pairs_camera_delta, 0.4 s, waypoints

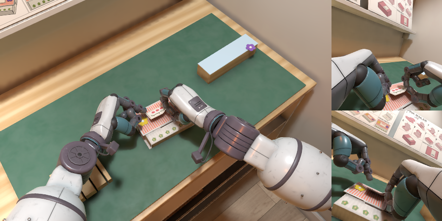R 4 -11 862, -43 9 90, -43 -89 -12, 0, tips 24 49 133, 28 65 136, 9 55 79. L -72 3 834, 69 -2 72, 31 91 -27, 0, tips 30 -54 100, 26 -59 153, 9 -54 93. Base. Camera 1579, -2 -54 -84

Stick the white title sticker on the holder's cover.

R: position x=+0 y=+0 z=+0 thumb thumb_x=+3 thumb_y=+14 thumb_z=-8 index index_x=+2 index_y=-11 index_z=-7 middle middle_x=+0 middle_y=+0 middle_z=+0 | L: position x=+14 y=+8 z=+23 rotation rx=+0.0 ry=-0.1 rz=+0.1 thumb thumb_x=+0 thumb_y=-1 thumb_z=+0 index index_x=+0 index_y=-1 index_z=+0 middle middle_x=+0 middle_y=+0 middle_z=+0 | base forward=+0 left=+0 turn_left=+0.0
